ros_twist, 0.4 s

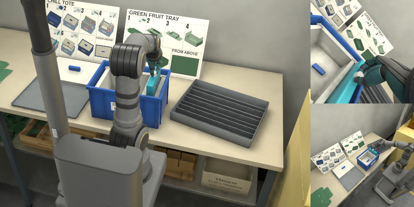R 474 37 1076, -4 -2 -100, 100 1 -4, 13, tips 15 29 105, 20 55 104, 3 54 103. Base. Camera -670 -269 1885, 75 19 -63, 27 -96 2

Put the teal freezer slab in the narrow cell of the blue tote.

twist: {linear: {x: 0.000, y: 0.002, z: -0.134}, angular: {x: 0.00, y: 0.00, z: 0.00}}
gripper: {position: 0.000}
thumb: {thumb_x: 0.000, thumb_y: 0.000, thumb_z: 0.000}
index: {index_x: 0.000, index_y: 0.000, index_z: 0.000}
middle: {middle_x: 0.000, middle_y: 0.000, middle_z: 0.000}
cmd_vel: {linear: {x: 0.000, y: 0.000}, angular: {z: 0.000}}
